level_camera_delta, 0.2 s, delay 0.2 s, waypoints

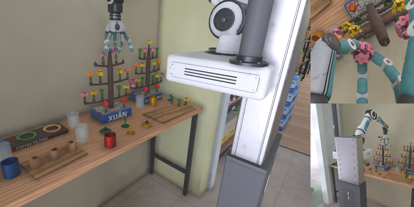R -206 121 1135, 0 100 0, -78 0 63, 26, tips 0 -20 145, 90 -29 145, 13 17 146, -13 18 146, -89 -29 145. Base. Camera 500, 2 34 94, 100 -5 0

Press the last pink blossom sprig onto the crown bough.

R500506500500500500485t500527481i499500500m483478483r515478484l499500500 B500500500
